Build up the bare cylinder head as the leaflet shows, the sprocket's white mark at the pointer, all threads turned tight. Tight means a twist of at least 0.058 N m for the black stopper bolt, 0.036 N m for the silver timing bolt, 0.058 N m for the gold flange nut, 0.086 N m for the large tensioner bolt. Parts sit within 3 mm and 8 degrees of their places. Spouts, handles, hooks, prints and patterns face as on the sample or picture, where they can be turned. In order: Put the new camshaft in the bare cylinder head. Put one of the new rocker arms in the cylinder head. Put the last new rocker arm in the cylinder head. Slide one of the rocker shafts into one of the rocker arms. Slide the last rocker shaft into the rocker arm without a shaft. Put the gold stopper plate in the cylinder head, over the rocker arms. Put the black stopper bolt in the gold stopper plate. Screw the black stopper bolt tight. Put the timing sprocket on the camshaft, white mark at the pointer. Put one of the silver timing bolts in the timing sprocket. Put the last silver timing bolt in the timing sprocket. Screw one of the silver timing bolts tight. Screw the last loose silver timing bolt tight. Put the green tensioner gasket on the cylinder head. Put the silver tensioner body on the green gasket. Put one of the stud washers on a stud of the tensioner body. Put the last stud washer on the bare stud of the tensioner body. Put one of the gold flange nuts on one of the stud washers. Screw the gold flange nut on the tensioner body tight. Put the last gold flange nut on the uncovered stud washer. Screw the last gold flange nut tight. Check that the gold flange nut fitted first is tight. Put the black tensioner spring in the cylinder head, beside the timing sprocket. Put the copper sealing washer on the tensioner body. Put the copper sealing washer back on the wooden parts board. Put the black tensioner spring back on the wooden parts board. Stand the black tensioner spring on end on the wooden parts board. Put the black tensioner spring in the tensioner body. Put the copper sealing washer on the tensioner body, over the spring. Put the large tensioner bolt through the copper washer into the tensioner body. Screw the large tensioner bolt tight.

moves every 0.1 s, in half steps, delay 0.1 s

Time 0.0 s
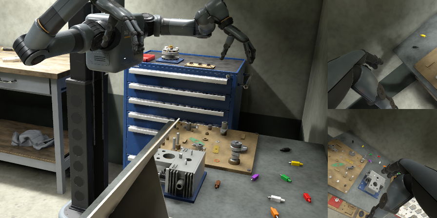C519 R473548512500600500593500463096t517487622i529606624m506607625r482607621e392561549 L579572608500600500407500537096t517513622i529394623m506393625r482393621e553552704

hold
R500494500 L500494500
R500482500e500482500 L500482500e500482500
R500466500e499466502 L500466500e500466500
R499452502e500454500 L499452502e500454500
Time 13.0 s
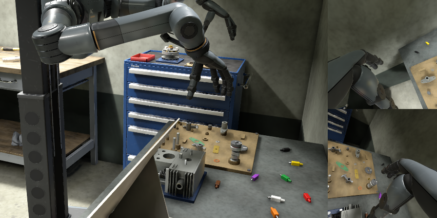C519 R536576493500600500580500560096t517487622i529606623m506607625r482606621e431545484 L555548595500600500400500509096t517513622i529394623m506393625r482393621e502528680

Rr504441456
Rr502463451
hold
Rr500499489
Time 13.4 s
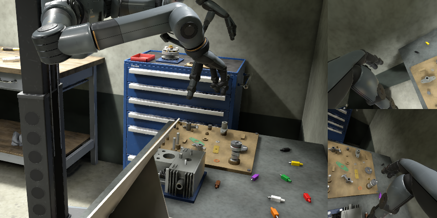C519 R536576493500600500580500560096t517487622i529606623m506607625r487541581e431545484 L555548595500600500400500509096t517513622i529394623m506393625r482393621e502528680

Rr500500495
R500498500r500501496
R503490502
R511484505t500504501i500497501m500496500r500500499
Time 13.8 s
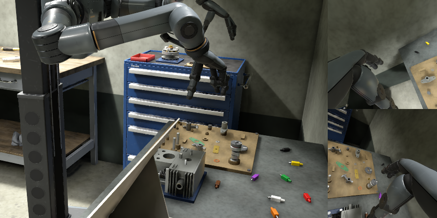C519 R536576493500600500580500560096t517487622i529606623m506607625r487540568e431545484 L555548595500600500400500509096t517513622i529394623m506393625r482393621e502528680

R530480516t500509502i499491501m500491500
R550488526t500510501i499489501m500488500
R569504534t500512501i499488500m500488500
R578526538t500512500i499489500m500488500
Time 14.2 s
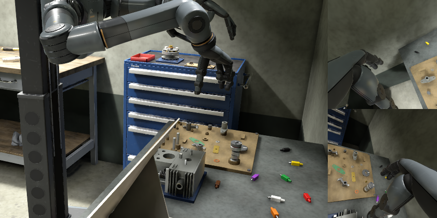C519 R542573496500600500580500560086t517495624i528597625m506598625r487540567e438545486 L555548595500600500400500509096t517513622i529394623m506393625r482393621e502528680

R574548538t500511500i499489500m500488500
R563564532t500511500i499489500m500488500
R550576526t500503500i500499500m500499500
R541586519t500499500i500499500m500499500
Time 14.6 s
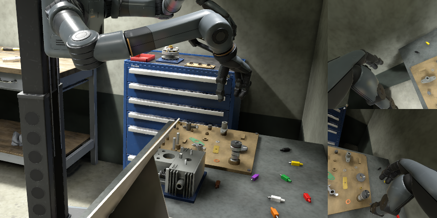C519 R557582503499600500580500561057t517509624i527583625m506583625r487540567e453550492 L555548596500600500400500509096t517513622i529394623m506393625r482393621e502528680

R528596512498500499500t500503500i500497500m500496500
R519596508m500495500
R511590505
R505578503
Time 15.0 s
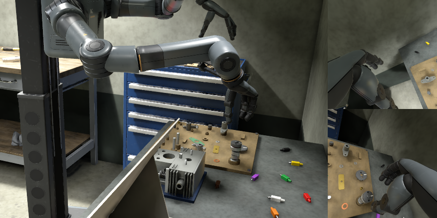C519 R564601507499600500579501561050t517512624i527579625m506579625r487540567e459557499 L555548595500600500400500509096t517513622i529394623m506393625r482393621e502528680

R502554501t500507499i500496499m500496499r500500498
R500528500t500502500i500499500m500499500r500501500
R500510500m500501500r500500501
Rr500500501
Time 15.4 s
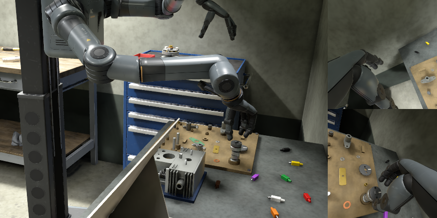C519 R565613507499600500579500561043t517517623i526577624m506576624r487540566e460561502 L555548595500600500400500509096t517513622i529394623m506393625r482393621e502528680

Rm500501500
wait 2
R498504499
R499510502
R499520502
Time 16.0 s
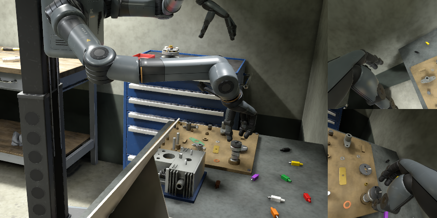C519 R565614507500600500580500561046t517516624i526578625m506578624r487540567e460561502 L555548595500600500400500509096t517513622i529394623m506393625r482393621e502528680

R500526500
R500524500
R500516500
hold
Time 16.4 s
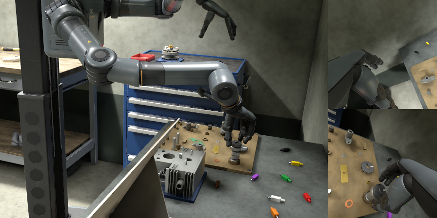C519 R565619507500600500579500561046t517516624i526578625m506578624r487540567e460563503 L555548595500600500400500509096t517513622i529394623m506393625r482393621e502528680

hold
Rt500503500i500497500m500497500
Rt500505500i500495500m500495500
Rt500505500i499494500m500495500
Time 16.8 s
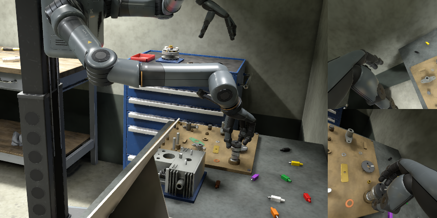C519 R565620507500600500580500561043t517517624i526576625m506577624r487540567e460563503 L555548595500600500400500509096t517513622i529394623m506393625r482393621e502528680

Rt500505500i499494500m500495500
Rt500505500i499494500m500495500
Rt500504500i500499500m500495500
Rt500505500m500495500
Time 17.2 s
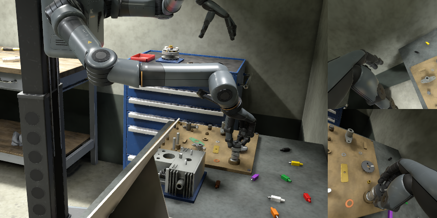C519 R565620507500600500580500561031t517523624i526570625m506570625r487540567e460563503 L555548595500600500400500509096t517513622i529394623m506393625r482393621e502528680

Rt500503499i500496499m500499499
Rt500510497i499492498m500496498r500500498
Rt501514497i499490498m500494498r500500497
Rt501514497m500494498r500500497
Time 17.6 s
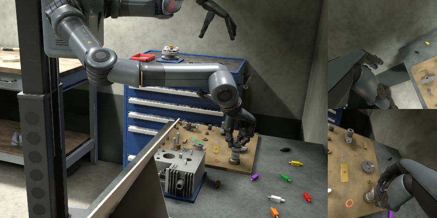C519 R565620507500600500580500561028t517524623i526569625m506569624r487540566e460563503 L555548595500600500400500509096t517513622i529394623m506393625r482393621e502528680

R499496502r500500497
R499492502m500494498r500500497
R500482500r500500497
R500472500t502516496i499491498m500493498r500500497
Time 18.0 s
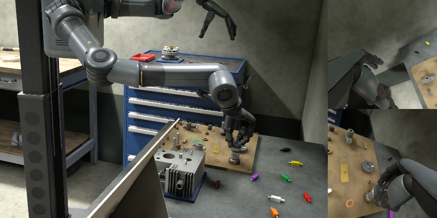C519 R565619507499600500580501561028t517524624i525569625m506569624r487540562e460563503 L555548595500600500400500509096t517513622i529394623m506393625r482393621e502528680

R499472502t502518495i499490497m500492497r500500497
R499476502t502519495i499489497e497488490
R499484502r500501498
Rm500492497
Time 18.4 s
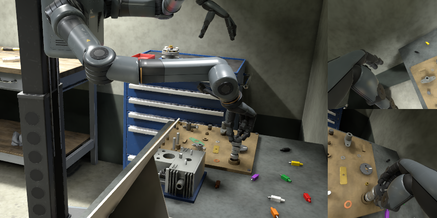C519 R565614507500600500580500561027t517525623i525568625m506568624r487540558e459562502 L555548595500600500400500509096t517513622i529394623m506393625r482393621e502529680

Rr500501499
hold
Rr500501499
hold
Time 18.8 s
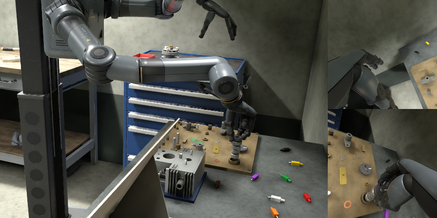C519 R565614507500600500580500561027t516525623i525568625m506568624r487542557e459561501 L555548595500600500400500509096t517513622i529394623m506393625r482393621e502529680

R499494502
hold
hold
hold
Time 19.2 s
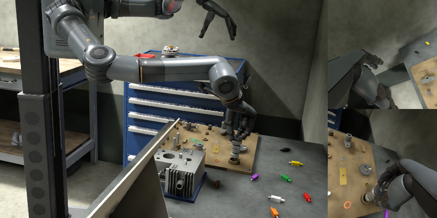C519 R565614507500600500580500561027t516525623i525568625m506568624r486542556e459561501 L555548595500600500400500509096t517513622i529394623m506393625r482393621e502529680

R494484498
R488470496
R472450488
R456436476
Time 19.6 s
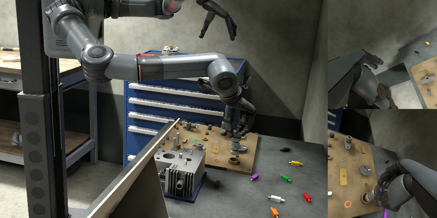C519 R563610507500600500579500561027t516525623i525568625m506568624r486542556e458560500 L555548595500600500400500509096t517513622i529394623m506393625r482393621e502529680

R435438467
R421450459
R413464453
R410474451
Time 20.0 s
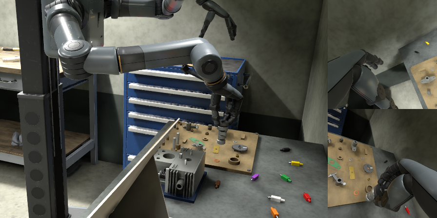C519 R549599499500600499580500560027t516525623i525568625m506568624r486542556e445556491 L555548595500600500400500509096t517513622i529394623m506393625r482393621e502529680

R407482451502502501500
R405486450t503519495
R405492450e412462482
R407496451
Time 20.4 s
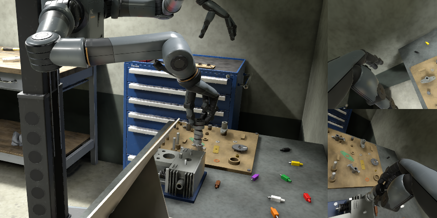C519 R529595488500600500580500560027t517525623i525568625m506568624r486542556e426550484 L555548595500600500400500509096t517513622i529394623m506393625r482393621e502529680

R416506456
R429516462
R455518473499502502500
R478516487
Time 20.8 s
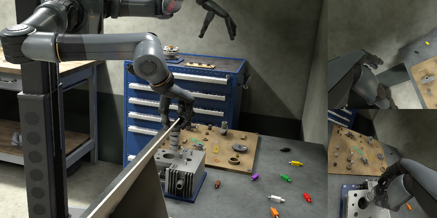C519 R513598479500600500580500559027t517525624i525568625m506568624r486542556e410546483 L555548595500600500400500509096t517513622i529394623m506393625r482393621e502529680

R491508496
R497502500
hold
hold
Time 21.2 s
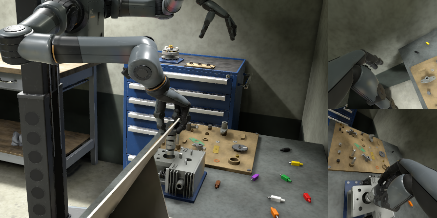C519 R511600478500600500581500559027t517525624i525568625m506568624r486542556e408547484 L555548595500600500400500509096t517513622i529394623m506393625r482393621e502529680

R499500502
R499504502
R502512501
R502518501500500503500
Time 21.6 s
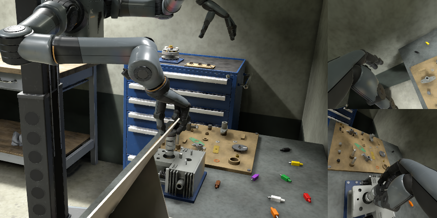C519 R511601478500600500581501559027t517525624i525568625m506568624r486542556e408547484 L555548595500600500400500509096t517513622i529394623m506393625r482393621e502529680

R500524500
R499528502500500500500
R499530502
R499530502
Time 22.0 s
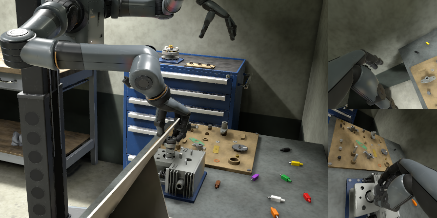C519 R511607478499600500581501559027t517525624i525568625m506568624r486542556e409549484 L555548595500600500400500509096t517513622i529394623m506393625r482393621e502529680

R500528500
R500524500
R499518502
R499514502
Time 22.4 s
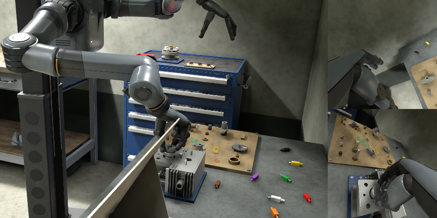C519 R511613478499600500581501559027t517525624i525568625m506568624r486542556e410552485 L555548595500600500400500509096t517513622i529394623m506393625r482393621e502529680

R499512502
R499510502
R500508500e501496498
R500506500
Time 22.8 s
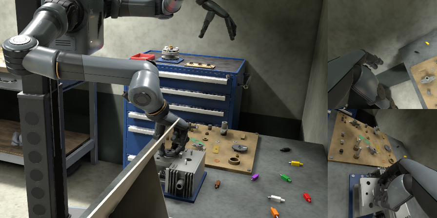C519 R511616478499600500581501559027t517525624i525568625m506568624r486542556e410554485 L555548595500600500400500509096t517513622i529394623m506393625r482393621e502529680

hold
hold
R499500502t501510498i500495499m500496499
Rt500499500i500499500m500499500
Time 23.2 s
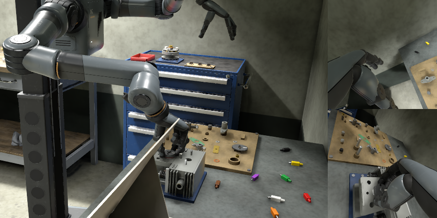C519 R511617478499600500581501559027t517525624i525568625m506568624r486542556e410553485 L555548595500600500400500509096t517513622i529394623m506393625r482393621e502529680

Ri500501500m500501500
Rt500499500i500502500m500502500
Rt500499500i500503500m500503500
Rt500498500i500503500m500503500
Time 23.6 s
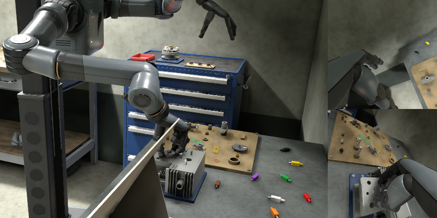C519 R511617479499600500581501559032t517522624i526570625m506571624r486542556e410553485 L555548595500600500400500509096t517513622i529394623m506393625r482393621e502529680

Rt500495500i501507500m500505500r500499504
Ri501507500r500498506
Rt500497500i501506500r500498507
Rm500501500r500499506
R500496500
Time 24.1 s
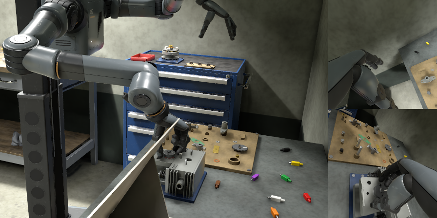C519 R511617479499600500581501559042t517517624i526577625m506575624r487540562e410553485 L555548595500600500400500509096t517513622i529394623m506393625r482393621e502529680

R500488500r500500502
R500476500i500498500r500500501
R500470500
R502474501i500498500
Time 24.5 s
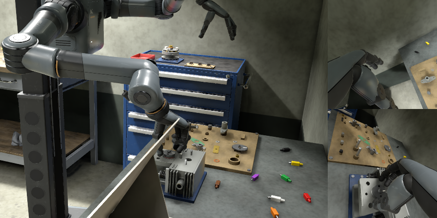C519 R511614478499600500581501559043t517517624i526578625m506576624r487540566e410552485 L555548595500600500400500509096t517513622i529394623m506393625r482393621e502529680

R502486501
Ri500499500
hold
hold
hold
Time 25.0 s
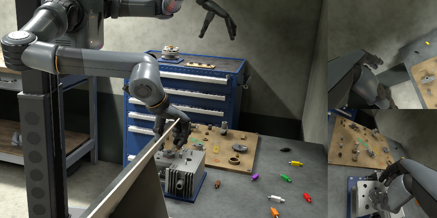C519 R511611478499600500581501559042t517517624i526576625m506576624r487540566e409551485 L555548595500600500400500509096t517513622i529394623m506393625r482393621e502529680

hold
R498500499
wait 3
Ri500501500
Rt500493501i501509502m500492497
Rt500483501i502519502m500478481
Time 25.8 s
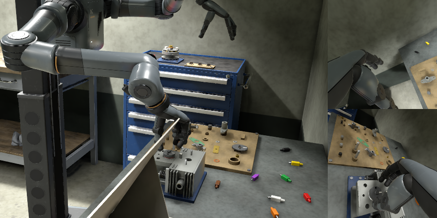C519 R511611478499600500581501559042t517517624i526576625m506576624r487540566e409551485 L555548595500600500400500509096t517513622i529394623m506393625r482393621e502529680

Rt500475499i502523499m500471463
Rt500478497i502518497m500479458
Rm500491475
hold
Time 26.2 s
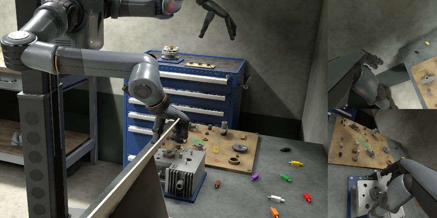C519 R511611478499600500581501559063t517493624i529601625m506545588r487540566e409551485 L555548595500600500400500509096t517513622i529394623m506393625r482393621e502529680

Rm500500495
hold
hold
hold
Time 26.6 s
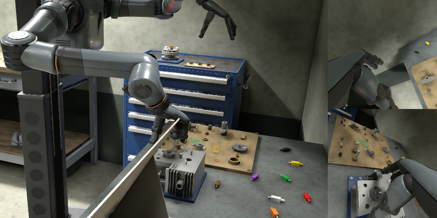C519 R511611478499600500581501559070t516488622i529605624m506544575r487540566e409551485 L555548595500600500400500509096t517513622i529394623m506393625r482393621e502529680

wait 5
R501494506
R502486514500498500500t501509502i500498501
R507480535500496500500t500514502i499492501
R513478558500492500500t500516501i499489501
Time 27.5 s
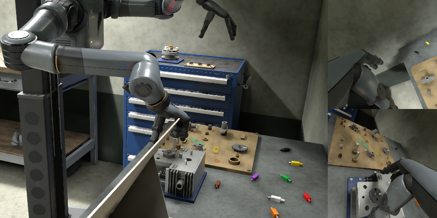C519 R511610479499600500580501559068t517490622i529604624m506544575r487540566e409550484 L555548595500600500400500509096t517513622i529394623m506393625r482393621e502529680

R516484578501492498500t500512500i499488500
R519490592501490498500t500510500i499489500
R521498595501490498500t500512500i499489500e518500498
R521500598501490498500t500515500i499488500
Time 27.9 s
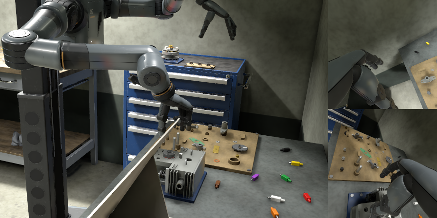C519 R515606495499600500577501564043t517507624i527589625m506544575r487540566e411550484 L555548595500600500400500509096t517513622i529394623m506393625r482393621e502529680

R521502598503490500500i499489500
R521502598503490500500t500508500i499488500
R521502595501490498500t500497500i500498500
R521504595502490497500t500504499i499493499m500500499r500500499
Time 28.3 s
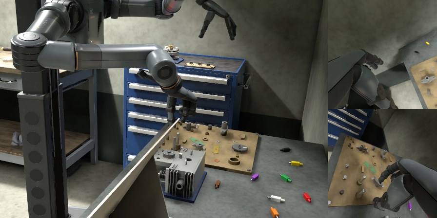C519 R520607516499600501572500570021t517522624i526575625m506544575r487540566e417552484 L555548595500600500400500509096t517513622i529394623m506393625r482393621e502529680

R520506597502490497500t500502500i500496500m500500501r500500501
R521508595503490500500t500503499i500496499m500500501r500500501
R522510597503490500500t500509498i499491498m500500498r500501498
R521512595501490498500t500501500i500498500m500500499r500501500
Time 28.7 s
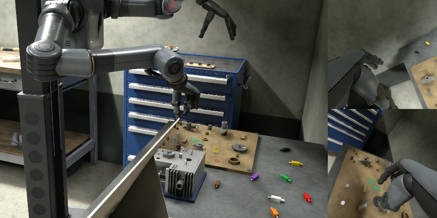C519 R524608536500600502566498575016t517524623i526569625m506544575r487540567e426558487 L555548595500600500400500509096t517513622i529394623m506393625r482393621e502529680

R519514594501490498500t501504499i500495499m500500499r500500499
R520518593501490498500t500496501i500504501m500500501r500499501
R520528590501490498500
R519536584501490498500m500500501r500500501
